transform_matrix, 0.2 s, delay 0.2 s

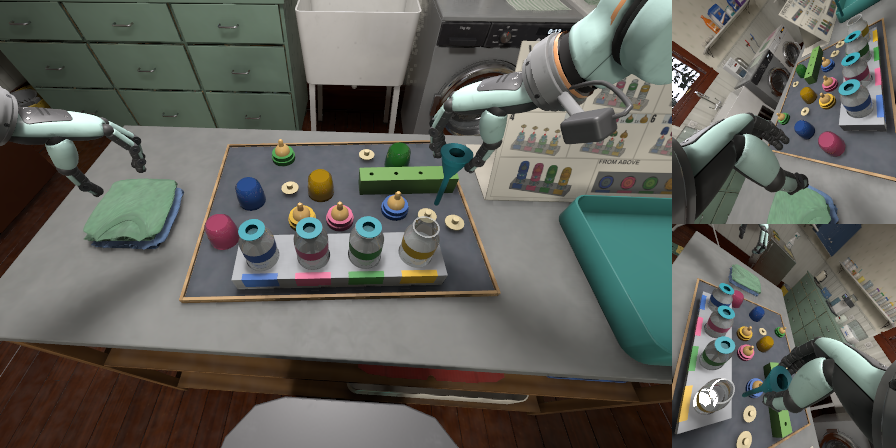R 448 -127 245, 1 0 -100, 64 77 0, 30, tips 13 17 105, 18 59 105, 3 59 106. L 420 325 214, 0 0 -100, -82 58 0, 46, tips 12 -10 105, 18 -68 105, 3 -69 105. Base. Head 3 45. Camera 152 6 493, 59 4 -81, 6 -100 -1
right matrix: -0.766 0.643 0.012 0.448 0.643 0.766 -0.004 -0.127 -0.012 0.005 -1.000 0.245; gripper: 0.030; thumb: 0.013 0.017 0.105; index: 0.018 0.059 0.105; middle: 0.003 0.059 0.106
left matrix: -0.579 -0.815 0.003 0.420 -0.815 0.579 -0.004 0.325 0.002 -0.004 -1.000 0.214; gripper: 0.046; thumb: 0.012 -0.010 0.105; index: 0.018 -0.068 0.105; middle: 0.003 -0.069 0.105
base: 0.000 0.000 0.000
head: 0.060 0.785

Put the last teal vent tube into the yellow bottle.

right matrix: -0.864 0.504 0.002 0.419 0.504 0.864 0.001 -0.116 -0.001 0.001 -1.000 0.236; gripper: 0.027; thumb: 0.013 0.019 0.105; index: 0.018 0.058 0.105; middle: 0.003 0.058 0.105
left thumb: 0.013 -0.009 0.105; index: 0.017 -0.068 0.105; middle: 0.003 -0.070 0.105
